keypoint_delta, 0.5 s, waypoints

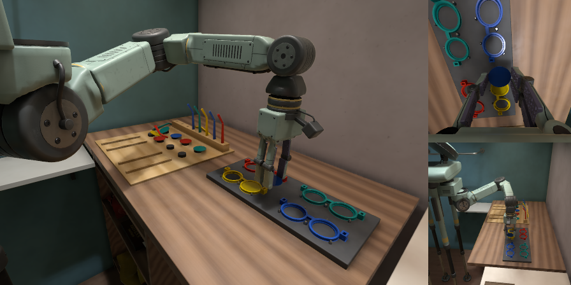R 139 247 436, -1 100 0, -83 -1 -55, 45. Base. Camera 1135, 1 37 93, 100 -3 0

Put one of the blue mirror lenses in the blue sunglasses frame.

R576506419493501501508501496 B500500500
